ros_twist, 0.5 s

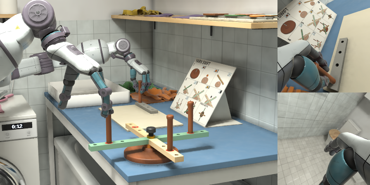R 640 -609 291, 0 0 -100, 87 -49 0, 119, tips 21 -14 152, 30 130 154, 6 130 155. L 771 674 96, 0 1 -100, -86 50 0, 7, tips 21 -45 153, 34 -75 155, 9 -71 153. Camera 795 -1773 547, -1 98 -19, 100 1 -1

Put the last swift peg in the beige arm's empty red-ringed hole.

right_twist: {linear: {x: 0.000, y: 0.000, z: 0.000}, angular: {x: 0.00, y: 0.00, z: 0.00}}
right_gripper: {position: 0.119}
right_thumb: {thumb_x: 0.000, thumb_y: 0.000, thumb_z: 0.000}
right_index: {index_x: 0.000, index_y: 0.000, index_z: 0.000}
right_middle: {middle_x: 0.000, middle_y: 0.000, middle_z: 0.000}
left_twist: {linear: {x: 0.000, y: 0.000, z: 0.028}, angular: {x: 0.00, y: 0.00, z: 0.00}}
left_gripper: {position: 0.000}
left_thumb: {thumb_x: -0.002, thumb_y: 0.007, thumb_z: 0.002}
left_index: {index_x: 0.000, index_y: -0.001, index_z: 0.001}
left_middle: {middle_x: 0.001, middle_y: -0.002, middle_z: 0.002}
